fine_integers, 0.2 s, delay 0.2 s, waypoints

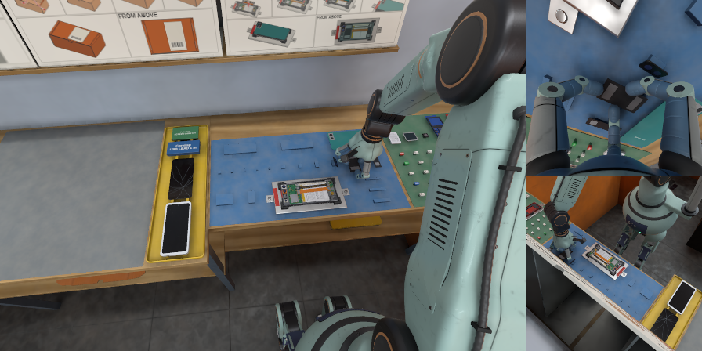R 456 -136 827, 0 0 -100, 100 0 0, 35, tips 0 -25 132, 23 13 132, -22 13 132. Base. Camera 42 203 1488, 53 -6 -85, -10 -99 0
45635,-13605,82723,-22174,-22254,21,3542,0,-2545,13210,2268,1283,13180,-2237,1251,13177,0,0,0

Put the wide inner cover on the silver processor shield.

45627,-13608,83130,-22273,-22190,-55,2103,0,-2242,13141,1816,1047,12971,-1863,1115,12962,1,29,-5
